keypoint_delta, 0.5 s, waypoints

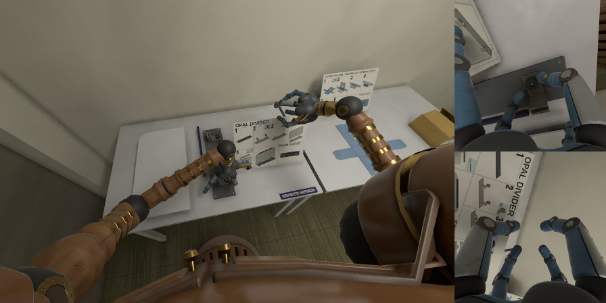R 270 571 623, -54 57 62, 27 -58 77, 65, tips 0 -42 179, 42 0 178, 0 42 179, -42 0 179. L -3 866 397, 1 100 1, 61 0 -79, 46, tips 0 33 179, 146 0 158, 0 -33 179, -145 0 158. Base. Head -11 56. Camera 922, 0 84 55, 100 0 0

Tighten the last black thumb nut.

R500500500499503497501497504t500500500i500500500m500500500r500500500 L500514500497501504504501496t500497500i500500500m500504499r500500500 B500500500
